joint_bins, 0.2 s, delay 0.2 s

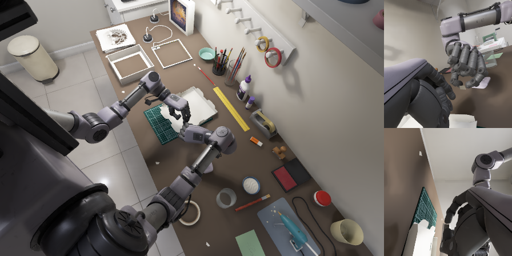R joints 16 -2 84 69 -103 -139, 470 -34 82, 37 71 -60, -78 59 21, 1, tips 15 35 108, 22 57 109, 5 44 70, -11 41 62, -27 38 56. L joints 20 -6 78 63 -88 -63, 493 3 83, -15 -56 -82, -30 81 -50, 0, tips 21 -44 80, 21 -54 125, 5 -52 123, -11 -40 66, -27 -37 60. Torso joints 470. Base. Camera 131 -295 914, 39 26 -88, 64 -77 5

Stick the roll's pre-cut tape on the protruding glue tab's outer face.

135 127 110 123 125 116 0 128 128 128 128 128 128 128 128 128 128 128 128 128 128 128 132 128 114 129 128 118 0 128 128 128 128 128 128 128 128 128 128 128 128 128 128 128 128 128 128 128
